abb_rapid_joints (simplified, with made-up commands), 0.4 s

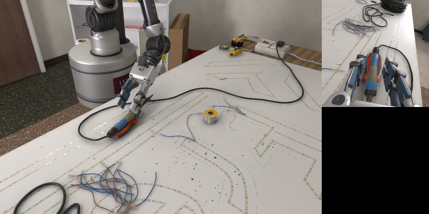R joints 5 37 124 -92 52 -24, 456 -239 88, 16 -80 -58, -98 -20 0, 46. Torso joints 36. Camera 1053 -728 585, -56 62 -56, 74 67 -1
MoveAbsJ [4.9,36.7,123.6,-91.5,51.6,-24.4], v10, fine, tool0;
g_MoveTo 46.4;
Set_torso [35.6];

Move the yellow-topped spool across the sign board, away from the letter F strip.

MoveAbsJ [-2.7,35.6,120.3,-91.2,50.1,-30.1], v300, fine, tool0;
g_MoveTo 61.6;
